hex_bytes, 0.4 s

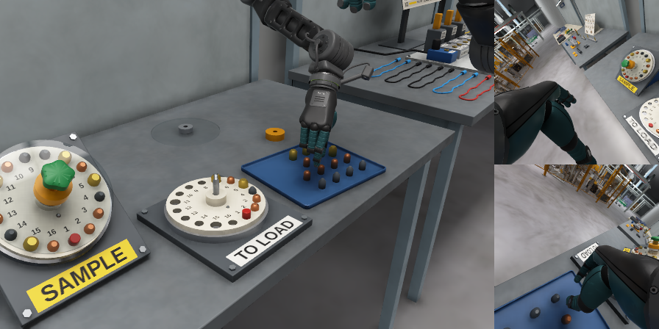R 157 424 846, 0 100 0, -35 0 -94, 16, tips 15 25 124, 15 69 126, 6 44 74, -10 40 66. L 157 71 589, 0 100 0, 68 0 73, 96, tips 15 12 123, 21 -106 124, 4 -106 125, -13 -107 122. Base. Camera 507, 1 47 88, 100 -1 0

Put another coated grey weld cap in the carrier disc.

86E7C694F7F580C7D8D6A800800800800800800800800800800800800800800800800800800000800800800800800800800800800800800800800800800
